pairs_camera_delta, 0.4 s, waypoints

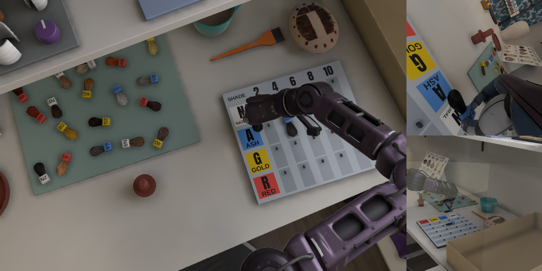R 123 -54 1099, -13 -10 99, -94 32 -9, 8, tips 13 25 104, 14 53 105, 6 38 53, -9 36 47, -18 35 43. Base. Camera 1130, 0 -23 -97

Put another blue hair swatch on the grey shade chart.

position x=+46 y=+23 z=+23 rotation rx=+0.0 ry=+0.3 rz=-0.6 grip=-8 thumb thumb_x=+1 thumb_y=+10 thumb_z=-3 index index_x=+1 index_y=-10 index_z=-3 ring ring_x=+0 ring_y=+0 ring_z=+0 little little_x=+0 little_y=+0 little_z=+0
